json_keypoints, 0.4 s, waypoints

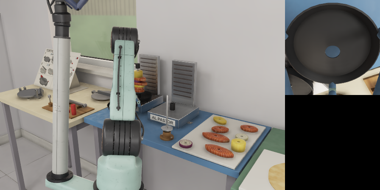R 458 307 66, 0 1 -100, -34 94 1, 142, tips 0 -89 142, 78 44 141, -77 44 142. Base. Camera -677 -420 580, 84 45 -32, 46 -89 -2
{"arm": {"points": [457.4, 305.0, 186.4, 484.9, 230.2, 65.6, 430.5, 382.8, 67.3], "thumb": [0.0, -88.6, 141.7], "index": [78.1, 44.4, 141.3], "middle": [-76.9, 44.1, 141.6]}, "base": [0.0, 0.0, 0.000]}

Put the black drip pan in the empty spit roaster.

{"arm": {"points": [444.4, 232.6, 259.3, 471.8, 157.5, 138.5, 417.3, 310.2, 140.0], "thumb": [0.0, -69.8, 147.8], "index": [48.8, 27.5, 150.0], "middle": [-49.6, 29.3, 149.6]}, "base": [0.0, 0.1, 0.000]}
